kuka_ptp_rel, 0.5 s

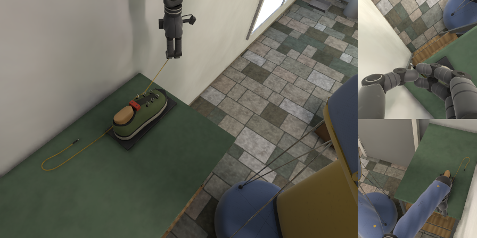R joints 106 70 -120 116 -74 -2 31, 609 -497 175, 0 0 -100, -23 97 0, 0, tips 0 -9 158, 15 6 160, -15 4 159. Torso joints 823. Base. Camera 585 218 792, -2 -54 -84, -100 -4 5

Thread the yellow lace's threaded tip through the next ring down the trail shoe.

PTP_REL {A1 -4.15, A2 -3.29, A3 1.11, A4 -6.51, A5 2.89, A6 0.12, A7 8.85}
SET_base({forward 0.0, left 0.1, turn_left 0.02})
